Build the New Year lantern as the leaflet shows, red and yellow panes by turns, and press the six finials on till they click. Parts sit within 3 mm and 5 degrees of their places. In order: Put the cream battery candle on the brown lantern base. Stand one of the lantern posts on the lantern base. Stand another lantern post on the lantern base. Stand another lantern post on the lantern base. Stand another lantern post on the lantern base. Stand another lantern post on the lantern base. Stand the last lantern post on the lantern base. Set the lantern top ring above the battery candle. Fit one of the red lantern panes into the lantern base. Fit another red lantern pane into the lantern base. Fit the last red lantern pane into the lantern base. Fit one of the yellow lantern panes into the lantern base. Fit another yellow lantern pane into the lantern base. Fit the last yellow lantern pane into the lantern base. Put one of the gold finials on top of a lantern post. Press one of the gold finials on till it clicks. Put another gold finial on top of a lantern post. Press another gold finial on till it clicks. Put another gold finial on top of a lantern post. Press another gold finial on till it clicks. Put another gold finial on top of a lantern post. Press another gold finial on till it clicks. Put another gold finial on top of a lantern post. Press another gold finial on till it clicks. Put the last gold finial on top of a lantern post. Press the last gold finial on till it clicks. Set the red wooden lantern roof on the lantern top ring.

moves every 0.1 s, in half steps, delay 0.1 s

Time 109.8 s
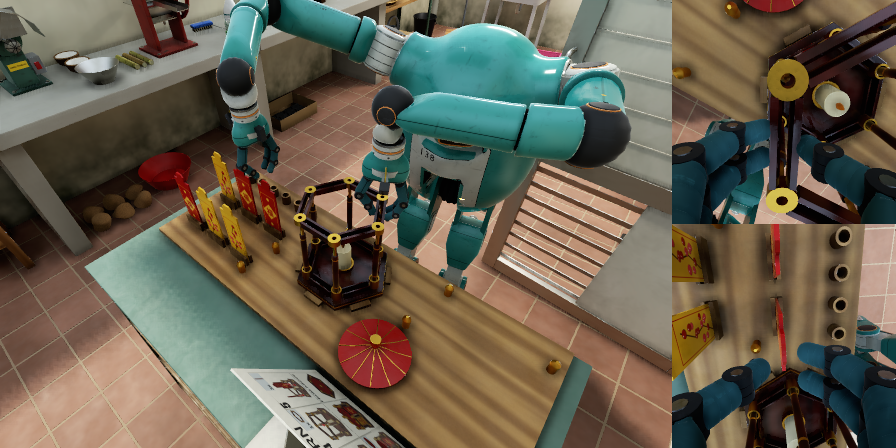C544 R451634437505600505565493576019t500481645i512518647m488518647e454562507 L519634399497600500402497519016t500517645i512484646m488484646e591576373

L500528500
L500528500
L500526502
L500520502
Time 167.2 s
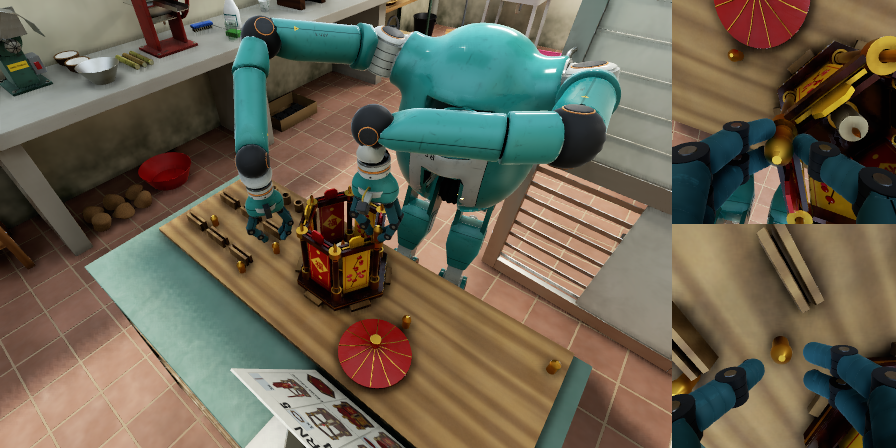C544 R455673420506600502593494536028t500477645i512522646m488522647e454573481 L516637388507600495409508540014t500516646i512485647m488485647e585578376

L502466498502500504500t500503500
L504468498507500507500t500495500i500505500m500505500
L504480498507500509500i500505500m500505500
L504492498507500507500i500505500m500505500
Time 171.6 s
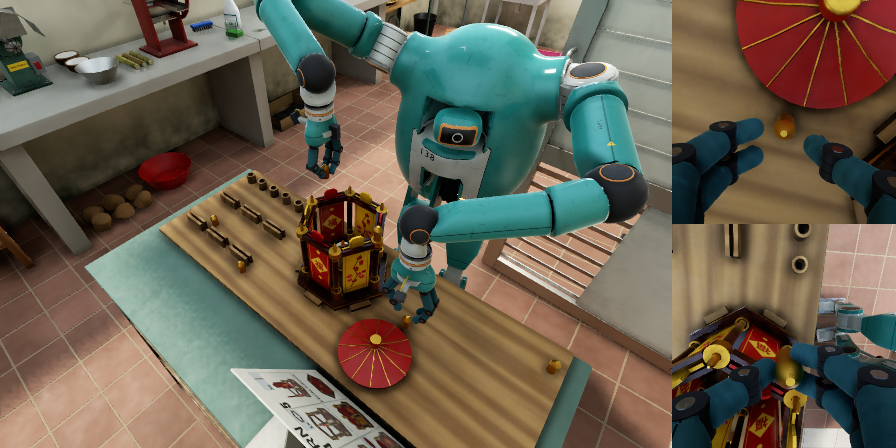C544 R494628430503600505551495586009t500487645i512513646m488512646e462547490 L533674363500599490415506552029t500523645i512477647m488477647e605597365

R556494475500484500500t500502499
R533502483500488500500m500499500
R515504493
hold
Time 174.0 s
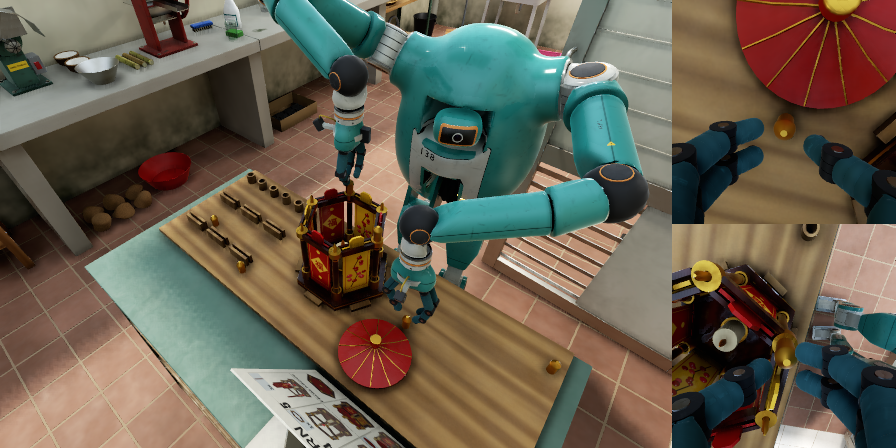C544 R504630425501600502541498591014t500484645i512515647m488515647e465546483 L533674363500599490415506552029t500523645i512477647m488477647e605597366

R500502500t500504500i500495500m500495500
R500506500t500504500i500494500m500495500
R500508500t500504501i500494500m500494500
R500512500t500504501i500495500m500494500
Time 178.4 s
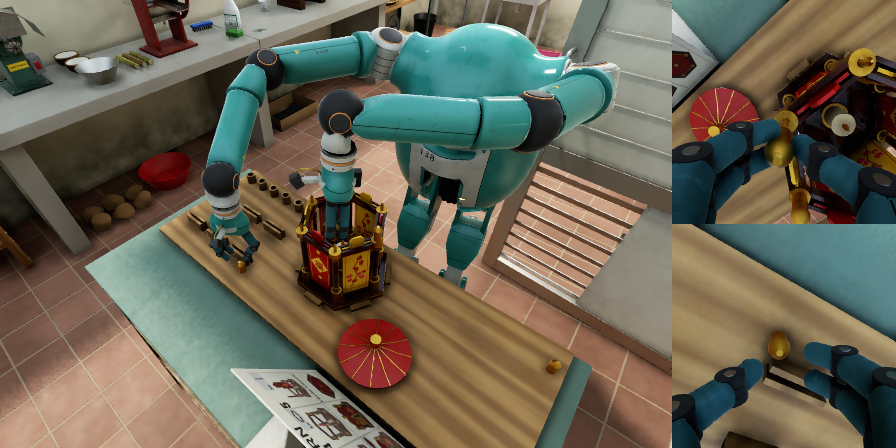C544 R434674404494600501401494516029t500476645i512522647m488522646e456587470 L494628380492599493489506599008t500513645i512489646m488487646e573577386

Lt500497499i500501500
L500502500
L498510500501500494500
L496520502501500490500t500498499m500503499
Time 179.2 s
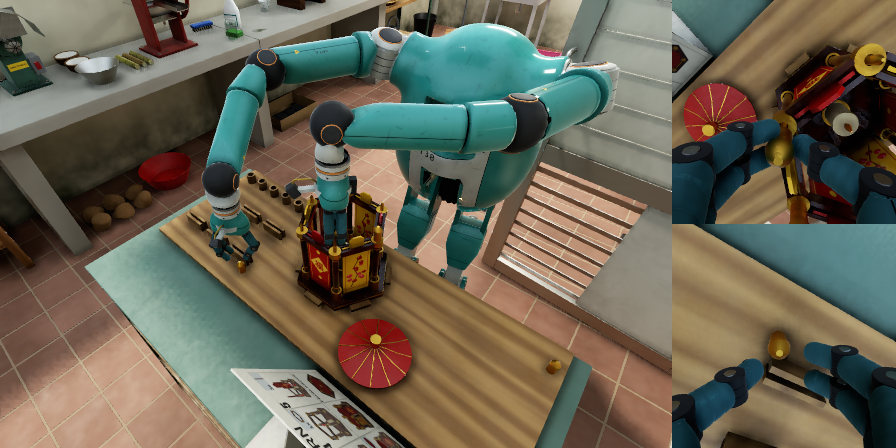C544 R434674404494600501401494516029t500476645i512522647m488522646e456587470 L494633380498600494489506599009t500514645i512489646m488487646e570580389

L500520500t500499500i500501500m500501500
L500510500t500501500i500500499m500499500
L500500500t500502499i500498499m500498500
L500496500t500504500i500496500m500496500
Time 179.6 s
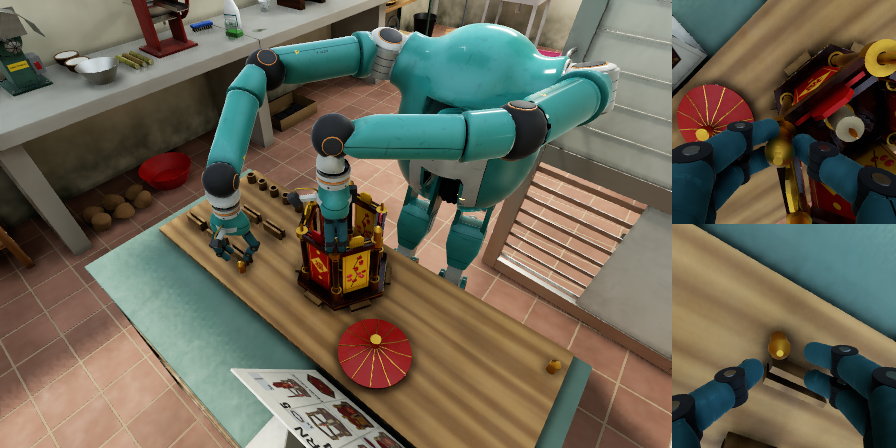C544 R434674404494600501401494516029t500476645i512522647m488522646e456587470 L494637380497600494489506599011t500515646i512488646m488486647e570582388

L500484500t500504500i500495501m500496500
L500472500i500495501
L500466498504500500500t500502500
L500468498508500497500t500496500i500504500m500505500
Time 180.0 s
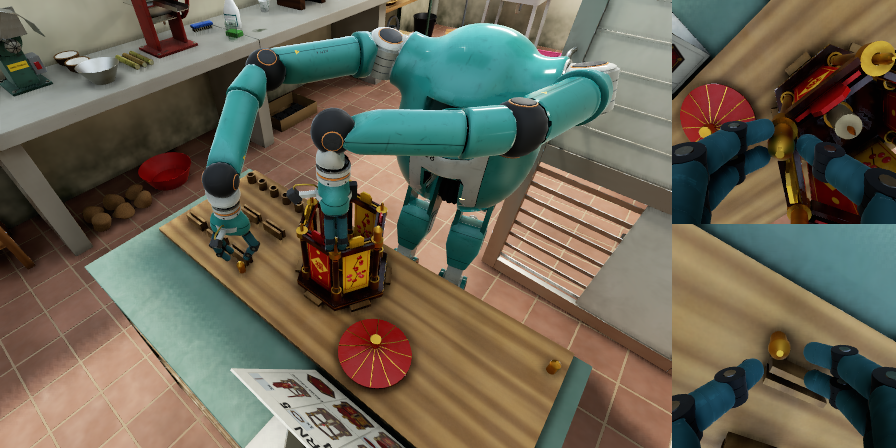C544 R434674404494600501401494516029t500476645i512522647m488522646e456587470 L494634380497600494489506599018t500518645i512484646m488482647e570580388

L500480498508500495500t500495500m500505500
L500492496508500495500m500505500
Lt500495500i500505500m500505500
L500502500t500495500i500504500m500505500
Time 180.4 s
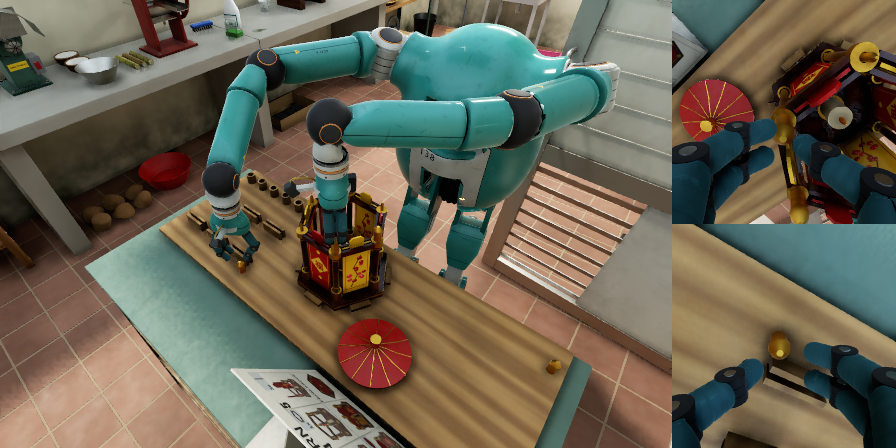C544 R434674404494600501401494516029t500476645i512522647m488522646e456587470 L494630379500600500489500599010t500514645i512488646m488486647e567579392

L500504500t500495500i500504500m500505500
L500506498t500495500i500505500m500505500
L500512500t500495500i500505500m500505500
L500518500t500498500i500502500m500502500
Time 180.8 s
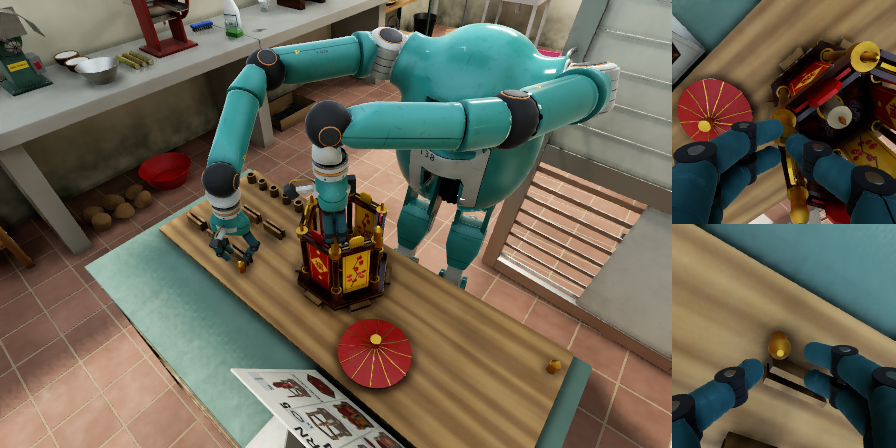C544 R434674404494600501401494516029t500476645i512522647m488522646e456587470 L494630379500600500489500599001t500509645i512492646m488491647e567579392

L500522500t500495498i500503498m500505498
L500528500m500504498
L500528500
hold
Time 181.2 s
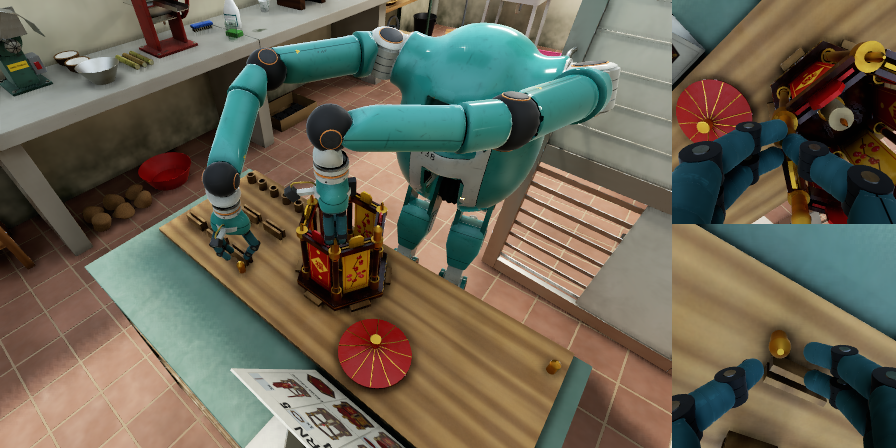C544 R434674404494600501401494516029t500476645i512522647m488522646e456587470 L494632379500600500489500599000t500507645i512494646m488493646e568580391

R498500498
hold
R498498496 L500522500
R499508492 L500504500
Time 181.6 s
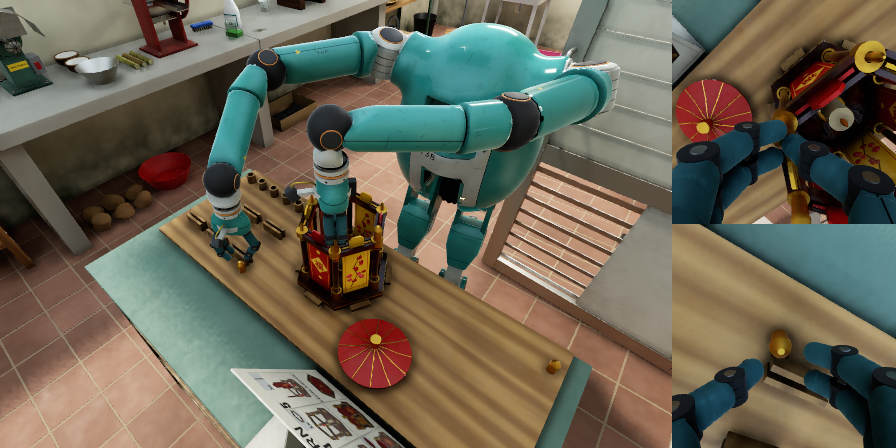C544 R434674404494600501401494516029t500476645i512522647m488522646e456588470 L494632379500600500489500599000t500507645i512494645m488492646e568580391

R501522488 L500480498
R501532490e509512485 L506446495
R500532496t500504500i500496500m500496500 L521424490500498502500t500500499i500501500m500502499
R502530500t500510500i500495500m500495500 L551460481500492500500t500502501i500499501m500498501
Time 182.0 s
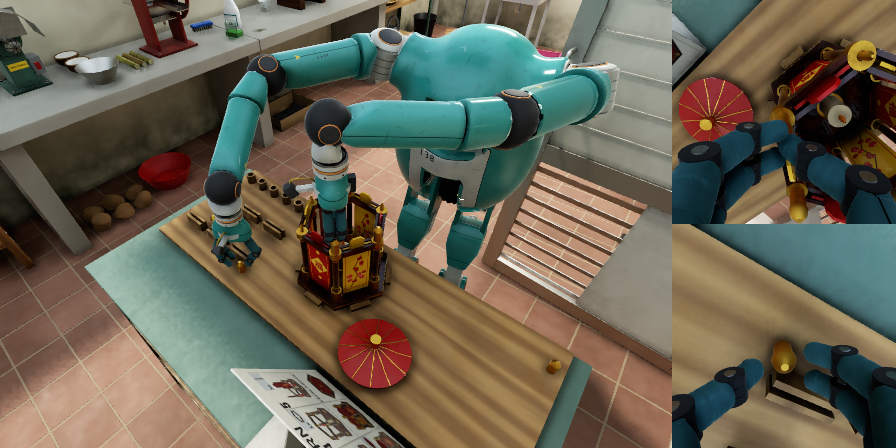C544 R434679403494600502401494516029t500476645i512522647m488522646e456590468 L495627379500600500489500599000t500505644i512495645m488495646e568577391

R502528500t500504500 L576512471500486498500t500508501i500493501m500493501
R500516498t500505500i500495500m500495500 L587538464500484500500t500515501i500485501m500484501
Rt500503500i500495500m500495500 L591540466500484500500t500516501i500484501m500484501
Rt500501500i500499500m500499500 L591544468500486498500e591512446
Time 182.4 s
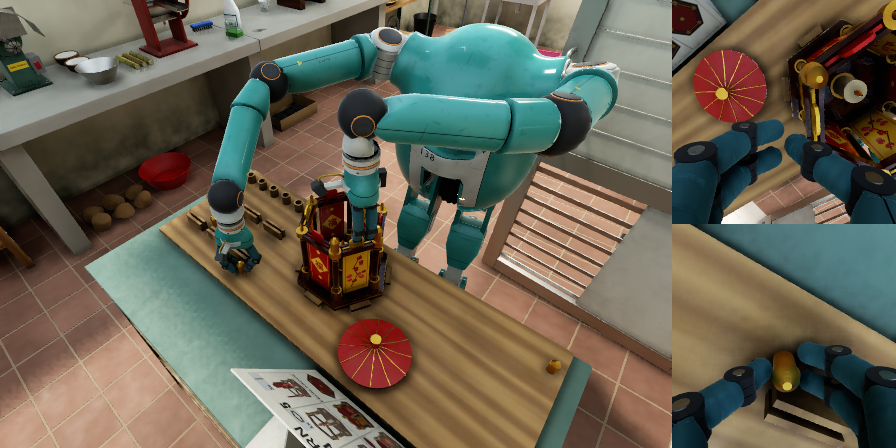C544 R434684402494600501401494516018t500482645i512518647m488517646e457593466 L509625373500600499481501598006t500512645i512489646m488489646e583575378

Rt500506498i500496499m500496499 L589544468500486498500t500506500
Rt500512495i500491497m500491497 L587544468500486498500m500498500
R502502502t500516493i500488495m500488495 L587548466500484498500
R506484499500498500500t500512495 L589546464500484498500
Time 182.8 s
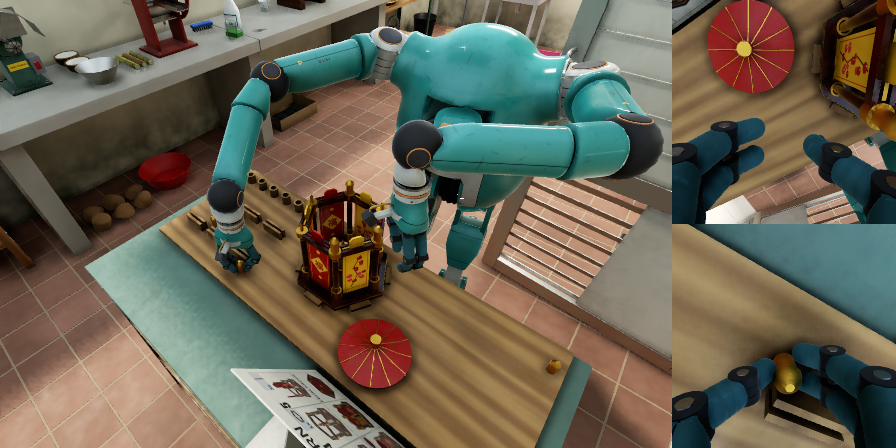C544 R434684403494600501401494516008t500488644i512511645m488515646e457593466 L531635365501600498469502595029t500523646i512478647m488478647e608579366

R510462497t500509496i500496498m500487495 L589544466500486500500
R526438496500494500500t500507497i500501501m500488496 L587544468500486500500
R540424494500492500500t500506498i500502502m500489497 L587546466500484498500
R547414490500490500500t500504499i500504502m500491497 L589544466500484498500
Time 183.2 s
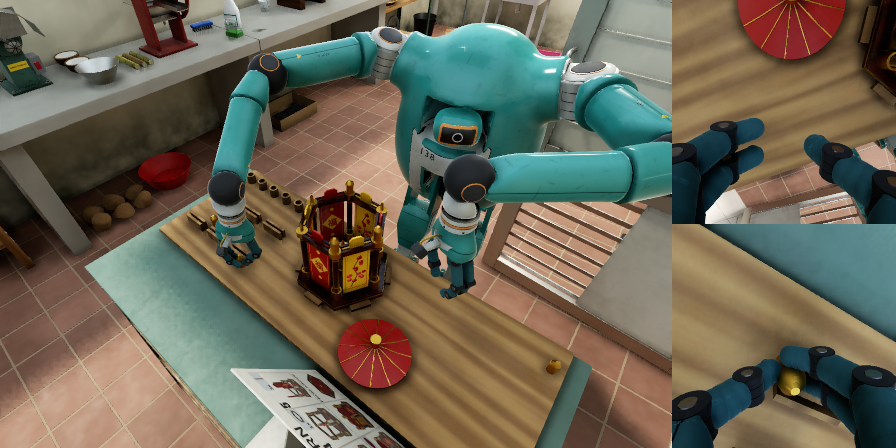C544 R437676402494600501401494514004t500490643i512506643m488516647e457588468 L548644358501600497459503591029t500524645i512478647m488478647e622582363

R549412491500490498500i500503501 L589544466498486498500
R551410491502490498500t500503499m500492497 L589546466498486498500
R551410489502490500500t500503499 L587544468500484498500e573506507
R551412489500490500500t500502499e512448501 L587544466500484500500e569504512
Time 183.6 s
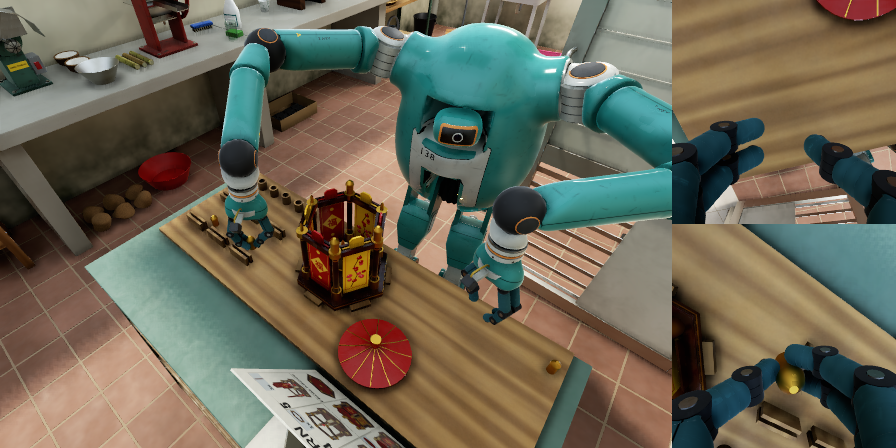C544 R448656400494600500400494506007t500489644i512509644m488516647e457576471 L567654351502600496449504586029t500524645i512478647m488478647e640586363

R553412491500490498500m500493498 L587544466498486500500
R557414489502490498500t500502499i500501500m500492497 L587542466498486498500
R563424488502490500500t500504499 L587546468500484498500
R573442485500490500500i500499500 L583544466500486498500
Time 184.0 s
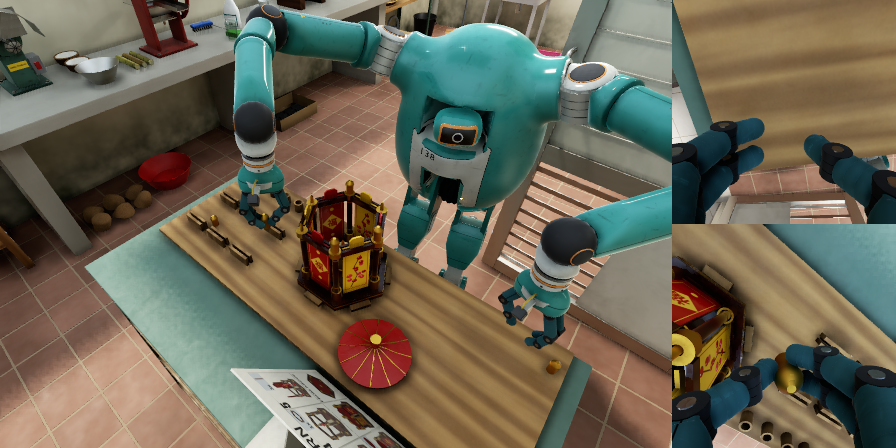C544 R462635398494600500400494497008t500487645i512510645m488515646e461563471 L589664342503600496438505579029t500524645i512478647m488478647e658588367

R577460485500490500500t500505498 L576540469498488500500
R563480488502492500500 L556534479498492500500
R541494492502494498500t500505498 L533528489500494498500
R520500496500498498500t500504499m500494498 L512516495
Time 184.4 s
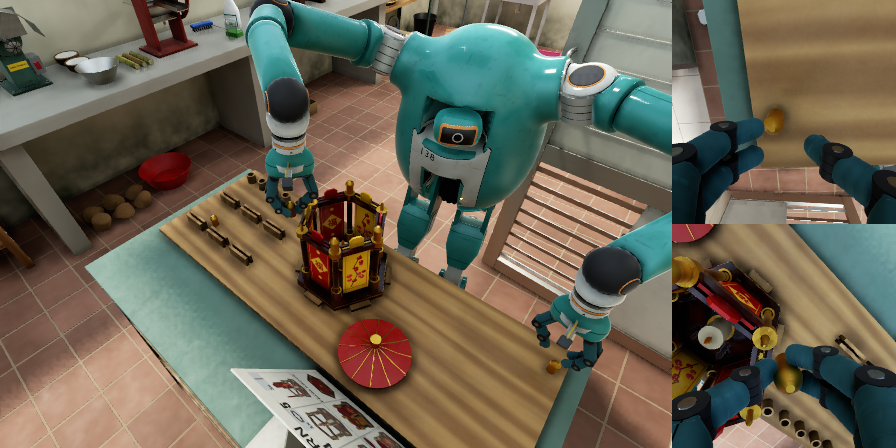C544 R475628395493600499401493491007t500487645i512509645m488515646e463560468 L602672337503600496433506574029t500524645i512478647m488478647e664589369

R506502497i500501500 L502506498
hold
Rt500503499i500501501
Rt500502499i500501501m500495499
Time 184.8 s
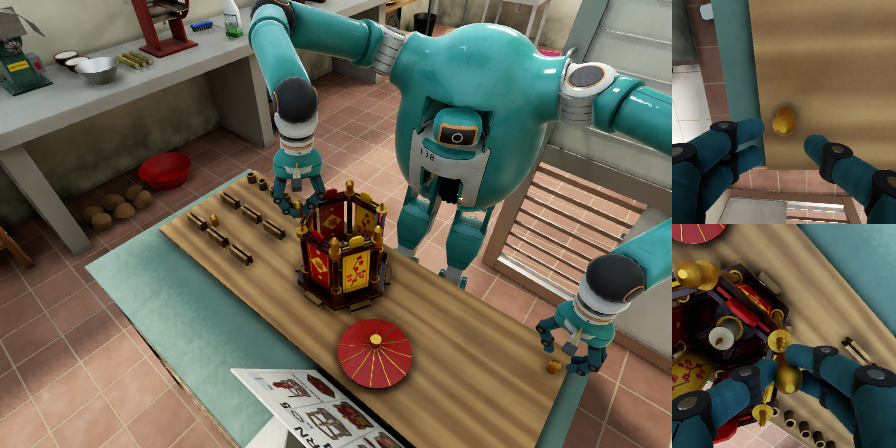C544 R478628395494600499401494490008t500487645i512509645m488515646e464560467 L604674336504600496432506573029t500524645i512478647m488478647e664589369

R502510496502500502500i500501501
R505518491504500504500i500501500
R505526493t500502499i500501500m500496498
R502528498t500501500m500496499e503504492
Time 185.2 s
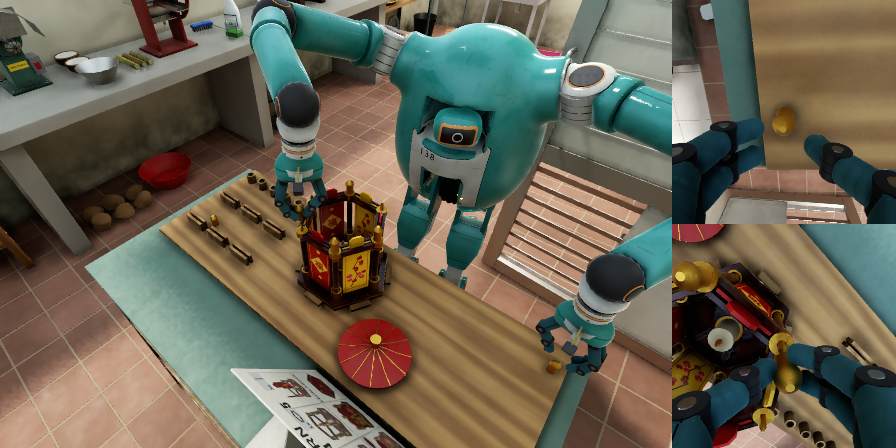C544 R478630394493600501401493490009t500487645i512510646m488515647e465561465 L604674336505600496432506573029t500524645i512478647m488478647e664590369

R498532500i500502501
R500530500i500501500
R500524500t500501499i500499500m500499499
R500510500t500500499i500500499m500501500
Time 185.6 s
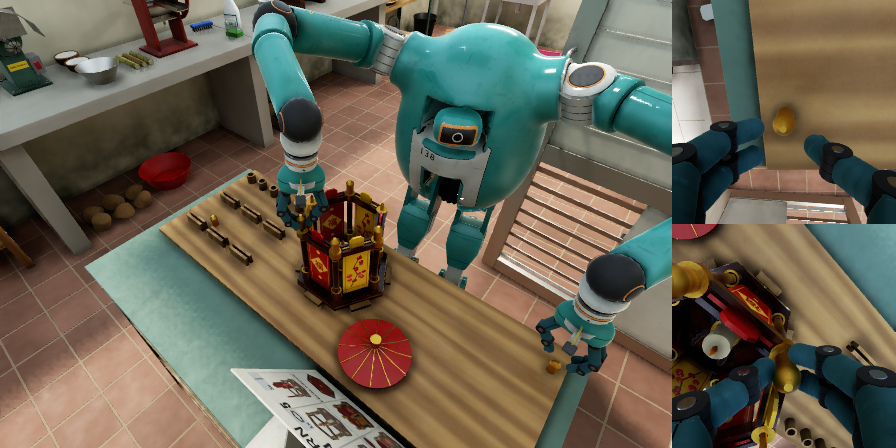C544 R478636394492600501401493490010t500486646i512512646m488515647e465563464 L604674336505600496432506573029t500524645i512478647m488478647e664589369

Rt500498500i500502500m500503500
R500496500t500497500i500504500m500504500
R498484500t500496500i500505500m500504500
R500472500t500496500i500504500m500502500
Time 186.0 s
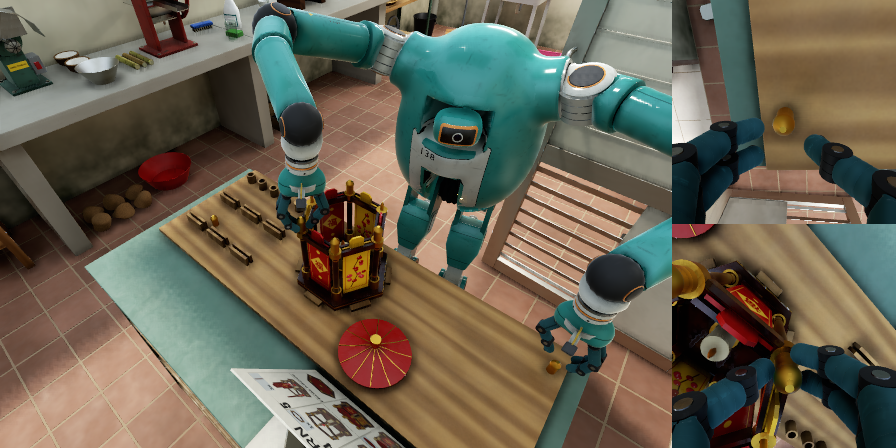C544 R478636394492600501401493490016t500483645i512514645m488518647e465563464 L604674336505600496432506573029t500524645i512478647m488478647e664590369

R498468500500500496500i500504501
R496470500499500492500t500503500i500499501m500496500
R496480500499500490500t500505500i500497501m500495500
R496490502499500490500m500495500
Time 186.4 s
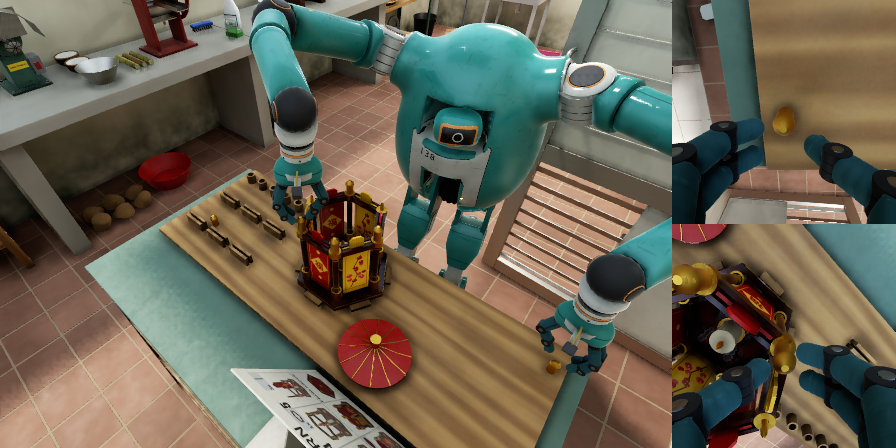C544 R478630394496600501401496490017t500482645i512517646m488518647e465561465 L604674336504600496432506573029t500524645i512478647m488478647e664589369

R498498502t500504500i500495500m500495500
R498502500t500504500i500495500m500495500
R500506500t500504500i500495500m500495500
R500506500t500504500i500495500m500494500
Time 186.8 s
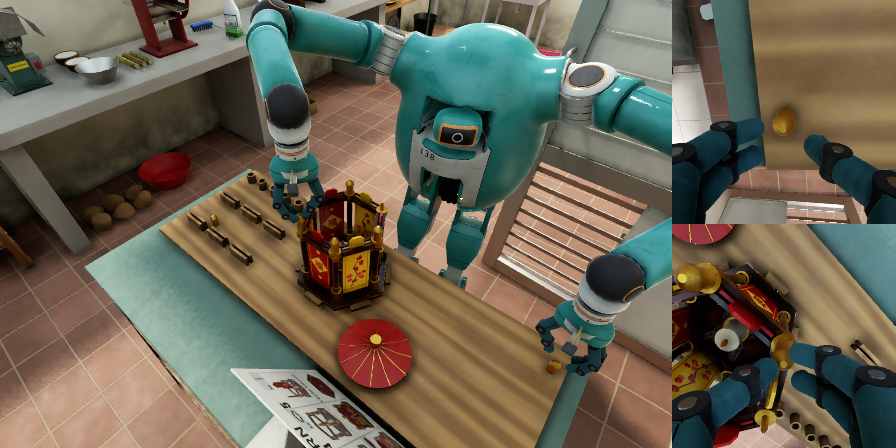C544 R478630394500600500401500490005t500488645i512510647m488511647e464562467 L604674336505600496432506573029t500524645i512478647m488478647e664589369

R500512500t500504500i500495500m500494500
R500518500t500504500i500495500m500494500
R500520500i500499500m500499500
R500526500t500505498i500497498m500495498
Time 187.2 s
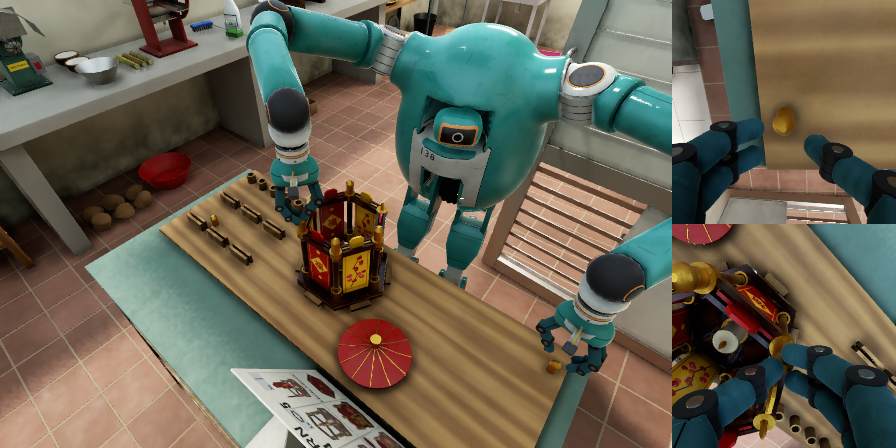C544 R478632394500600500400500490000t500492645i512506647m488508648e463563466 L604674336504600496432506573029t500524645i512478647m488478647e664589369

R500526500m500494497
hold
hold
hold
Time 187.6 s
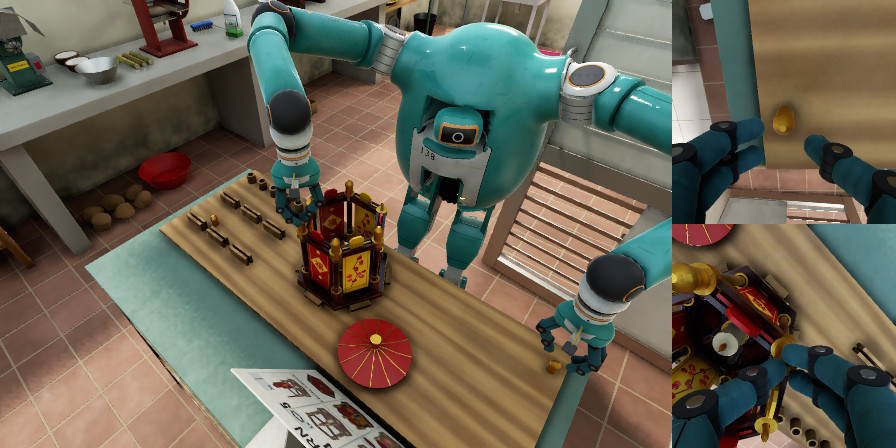C544 R478632394499600500400499490000t500493644i512507646m488510648e464563466 L604674337505600496432506573029t500524645i512478647m488478647e664590369

R498498504 L496510496
R494476505 L495524494
R485448509498506500500 L498534496
R472438523498512500500t500501500i500499500m500498499 L502536498t500496500i500505500m500505500
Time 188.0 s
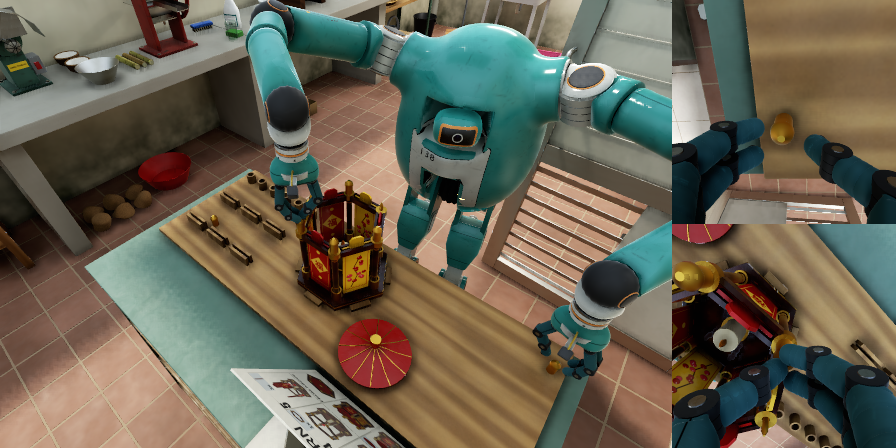C544 R477629394500600501400500490000t500494644i512505645m488505646e463563466 L603678336505600496432506573029t500524645i512478647m488478647e663591369

R449480541500518500500t500498501i500501501m500503501e484486544 L502534502t500495500i500506500m500506500
R430528553500524502500t500493501i500507501m500508501e475504553 L500526502t500495500e494506497
R421554557500528502500t500484501i500515501m500516501e469520555 L498514500t500495500i500506500m500506500
R423554557500528502500t500484501i500516501m500516501e473520555 Lt500495500i500505500
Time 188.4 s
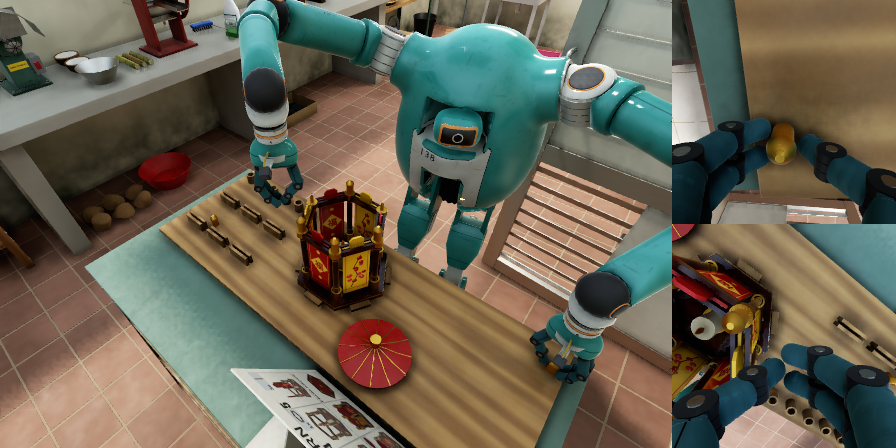C544 R465627403499600500400499506001t500490645i512508646m488509646e460560476 L604684336505600496432506573019t500519645i512483647m488483647e662594368

R425560559502528502500m500512500e476524548 Lt500497499i500503499m500503499
R427560557500528502500t500495500e480522546 Lt500490496i500508497m500509497
R425558555500528502500m500502500 Lt500497499i500503499m500503499
R425558557500528502500 L500500502t500495499i500504499m500505499
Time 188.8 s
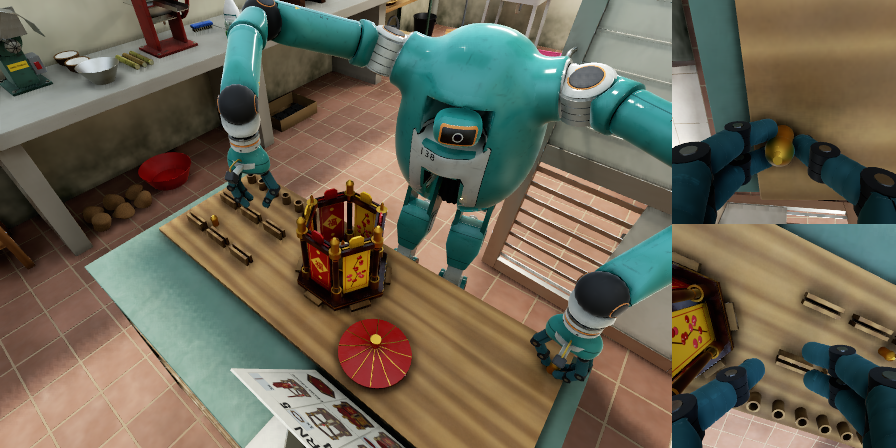C544 R449640416498600500404498527028t500477646i512522647m488522647e455565487 L603684336504600496432506573008t500513644i512488646m488488646e662594368

R425558557502528502500 L496482504500498500500t500493498i500506498m500506498
R425556557500528502500 L489458509500494500500
R425558555500528502500 L466448527500488500500m500505498
R425558557502528502500 L444448551500482500500t500496499i500504499m500504499
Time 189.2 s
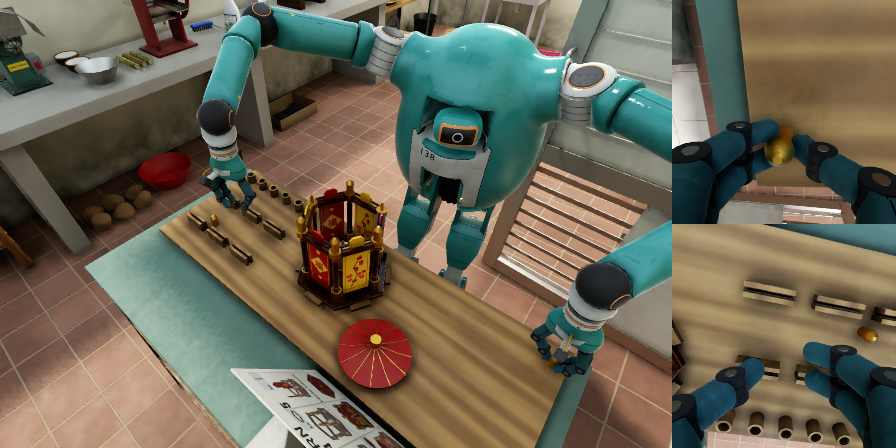C544 R430654429497600502413496549028t500477646i512522647m488523647e451572497 L600677339504600496428506569007t500513645i512488646m488488646e662591368

R425558557502528502500e493522515 L429450563500480500500t500497499i500503499m500503499
R425558557500528504500e493524511 L426450565500478500500t500498499i500502499m500502499
R430556553500524504500e495526507 L426452565500476500500t500499500i500501500m500501500
R436550548500522502500 L427450563500476500500
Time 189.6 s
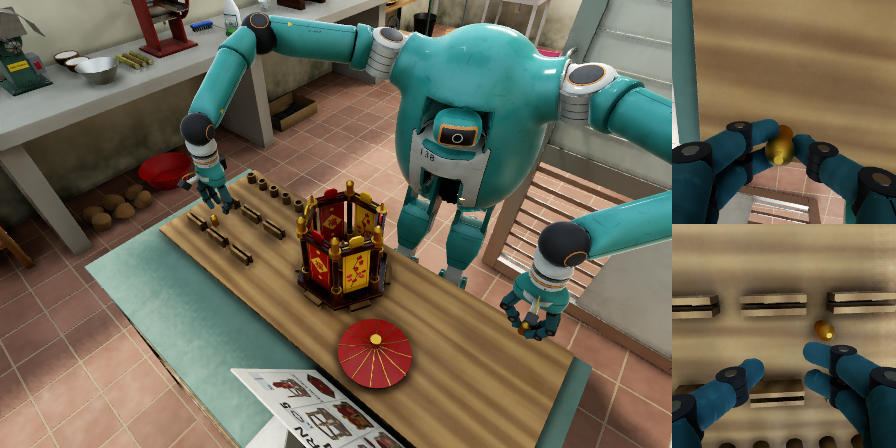C544 R416665440496600504424495565028t500477646i512522647m488523647e450576499 L586667351505600496419506559008t500514645i512488646m488488646e656589366

R455542534500516502500 L428454565502476498500t500499500
R476532518500510502500 L426454565502476498500i500501500m500501500
R491516507 L426452565500476500500e429480490
R498506502500502500500 L428452565500476500500t500500499
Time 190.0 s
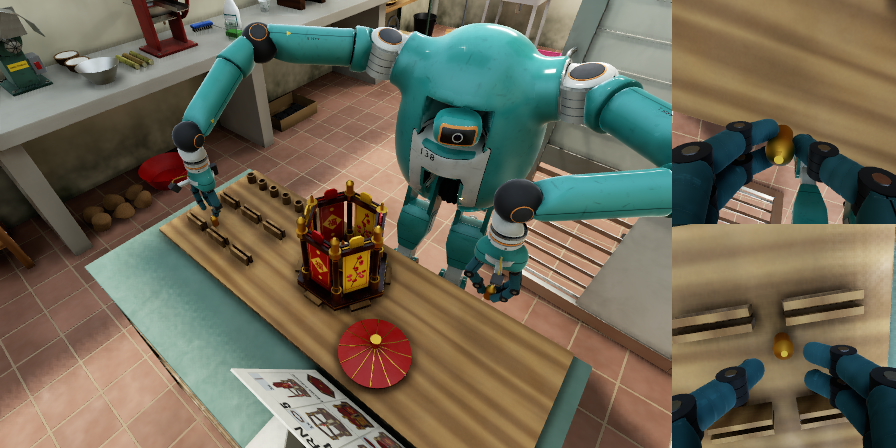C544 R407674446496600504431494572028t500477646i512522647m488523647e449582498 L568655367506600497409506541009t500514645i512488647m488488647e639585362

L428450565500476500500
L428452565500476500500i500501500
L426452565500478500500m500500499
L426452565502478500500t500498500
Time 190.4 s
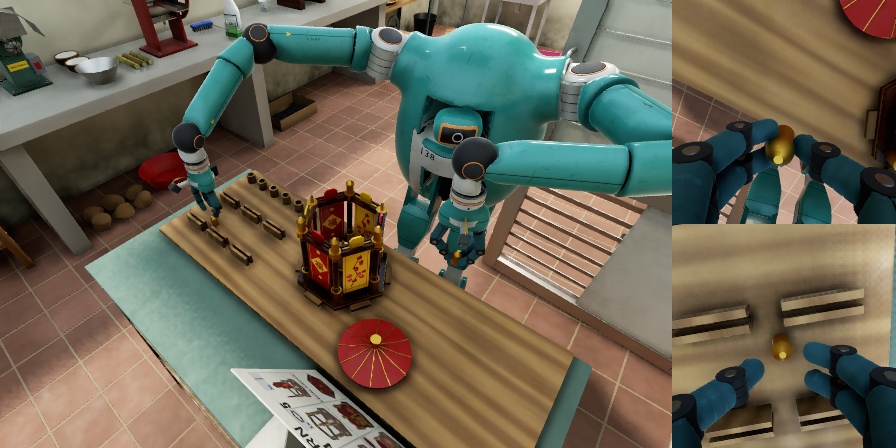C544 R407674446496600504431494573028t500477646i512522647m488523647e449582498 L555646380506600498404506526010t500515645i512488647m488488647e626582362

L426452565502476500500t500497499i500501499m500501499
L428452565500476500500t500496499i500502499m500502499
L426452565500476502500m500503499e417466532
L426456565500478502500i500503499
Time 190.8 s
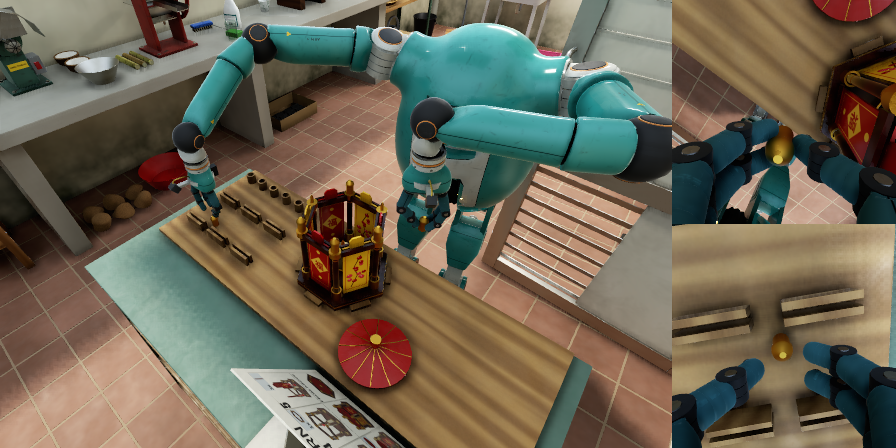C544 R407674446496600504431494573028t500477646i512522647m488523647e449582498 L536634396506600500400506507009t500513645i512488646m488488646e602575368

L428462565500480500500
L433472560500480500500
L448486545500484500500i500502499
L468498529500490502500t500498499
